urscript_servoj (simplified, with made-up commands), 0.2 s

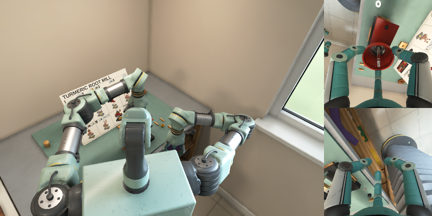R joints 72 57 -78 136 -138 116 63, 351 -245 103, 0 1 -100, -91 42 0, 34, tips 0 -25 146, 22 13 147, -22 13 146. L joints 91 -4 -77 70 -140 128 107, 512 -94 215, 0 0 -100, 20 98 0, 69, tips 0 43 146, 37 -20 146, -37 -21 147. Torso joints 380. Base. Camera -263 40 986, 71 -23 -67, -26 -96 6
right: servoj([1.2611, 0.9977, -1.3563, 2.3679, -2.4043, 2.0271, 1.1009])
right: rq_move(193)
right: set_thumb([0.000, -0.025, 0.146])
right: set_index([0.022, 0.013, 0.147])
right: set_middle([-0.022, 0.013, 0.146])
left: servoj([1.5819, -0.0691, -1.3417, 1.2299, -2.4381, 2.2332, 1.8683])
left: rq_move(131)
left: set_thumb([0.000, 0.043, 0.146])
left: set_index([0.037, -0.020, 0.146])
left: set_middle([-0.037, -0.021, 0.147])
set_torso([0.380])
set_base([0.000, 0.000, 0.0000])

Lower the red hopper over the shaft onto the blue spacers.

right: rq_move(194)
right: set_index([0.022, 0.012, 0.147])
right: set_middle([-0.021, 0.012, 0.146])
left: servoj([1.5738, -0.0684, -1.3431, 1.2330, -2.4410, 2.2275, 1.8724])
left: rq_move(158)
left: set_thumb([0.000, 0.025, 0.143])
left: set_index([0.017, -0.007, 0.140])
left: set_middle([-0.016, -0.008, 0.141])
set_base([0.000, 0.000, 0.0002])
